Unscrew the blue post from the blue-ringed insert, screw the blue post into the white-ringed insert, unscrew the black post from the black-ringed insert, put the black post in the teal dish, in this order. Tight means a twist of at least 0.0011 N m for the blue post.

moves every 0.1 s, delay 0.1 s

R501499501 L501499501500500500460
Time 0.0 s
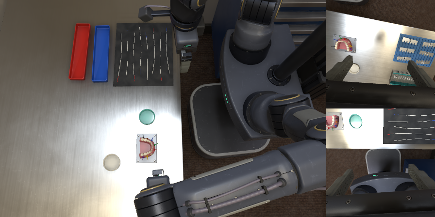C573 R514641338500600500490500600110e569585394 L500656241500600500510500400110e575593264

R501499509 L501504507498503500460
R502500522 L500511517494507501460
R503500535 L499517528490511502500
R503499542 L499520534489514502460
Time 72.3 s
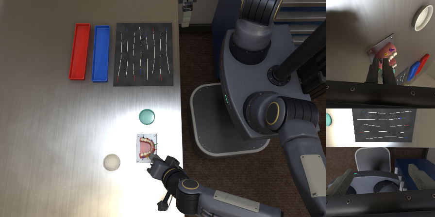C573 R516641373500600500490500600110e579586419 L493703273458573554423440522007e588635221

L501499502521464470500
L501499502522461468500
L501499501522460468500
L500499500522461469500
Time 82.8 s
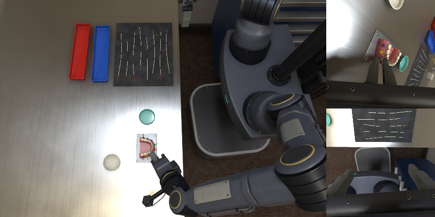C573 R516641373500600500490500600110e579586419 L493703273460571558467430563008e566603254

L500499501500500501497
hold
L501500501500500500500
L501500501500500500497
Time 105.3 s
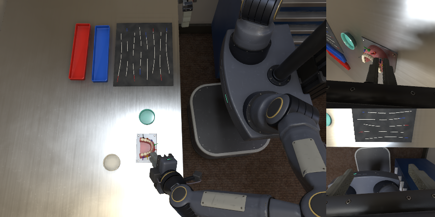C573 R516641373500600500490500600110e579586419 L492703273459571557497562421008e578614235

L501499500522461469500
L501499501522461469500
L501499501523460468500e493493510
L500499501523460468500
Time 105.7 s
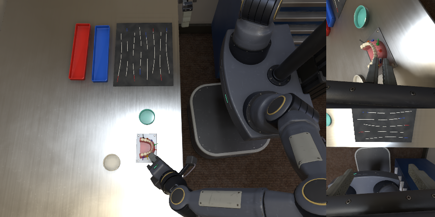C573 R516641373500600500490500600110e579586419 L492703273460571557564567463008e575610241

L501499501523460468500
L501499501522461468500
L501499501522461468500
L501499500522460468500
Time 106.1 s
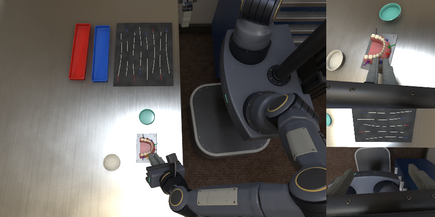C573 R516641373500600500490500600110e579586419 L492703273460571558591529528008e572607245

L501499500522461469500
L501499501522460468500
L500499501522460468500
L501499501522461468500
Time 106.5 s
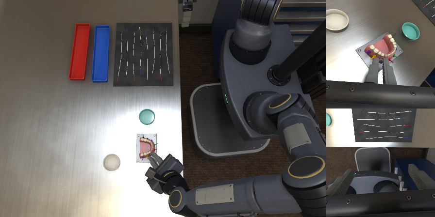C573 R516641373500600500490500600110e579586419 L492703273460571557559472576008e568604250

L501500500522461469500
L501500500522461469500e495498505
L501499501520465472500
L501499501512479483500
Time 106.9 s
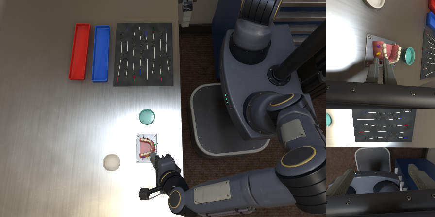C573 R516641373500600500490500600110e579586419 L492703273460571557490434575008e566603253

hold
hold
L501499500499500500497
hold
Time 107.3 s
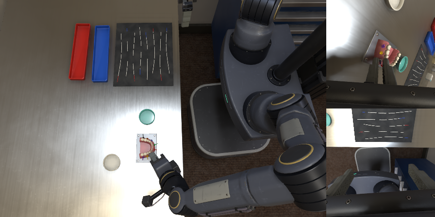C573 R516641373500600500490500600110e579586419 L492703273460571558467430563008e565602254

hold
hold
hold
L501499501500500500497
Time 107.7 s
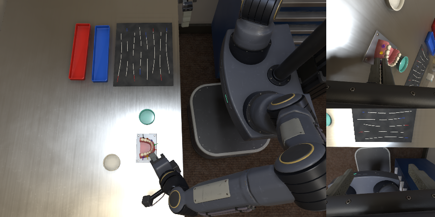C573 R516641373500600500490500600110e579586419 L492703273460572557466431564002e565602255

hold
hold
L501499501500501501504
L501499501494512510500
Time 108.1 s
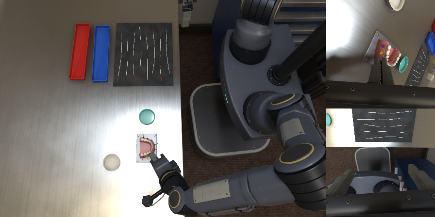C573 R516641373500600500490500600110e579586419 L492703273460572557466431564001e565602255

L501499501485528522500
L501499501479537530500
L501500501478539532500
L500500500478540532500
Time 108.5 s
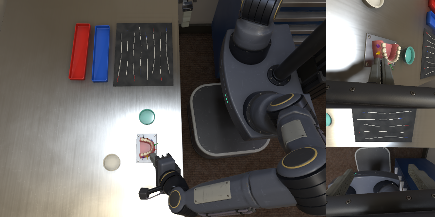C573 R516641373500600500490500600110e579586419 L492703273460571557509441580002e567603252

L500500500477540532500
L500500500477539532500
L500500500477540533500
L500500500478540532500
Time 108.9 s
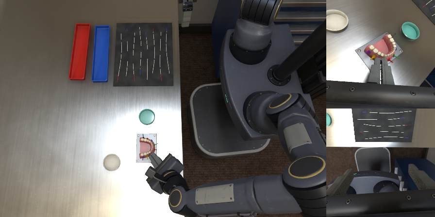C573 R516641373500600500490500600110e579586419 L492703273460571557573487567002e569605249

L500500500478539532500e509508488
L500500500477540533500
L500500500477540533500
L500499500477539532500
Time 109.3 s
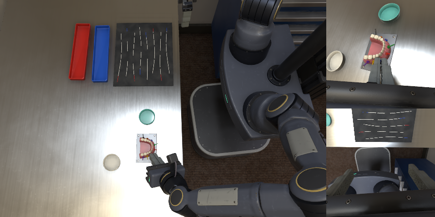C573 R516641373500600500490500600110e579586419 L492703273460571558590542511002e573608244

L500499500478539532500
L500499500477539532500
L500499500478539532500
L500499500478539533500e509513484
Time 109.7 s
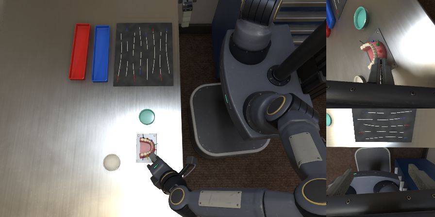C573 R516641373500600500490500600110e579586419 L492703273460571558549570448002e576611240

L500499500478539533500
L500499500477540533500
L500499500477539532500
L500499501478539532500
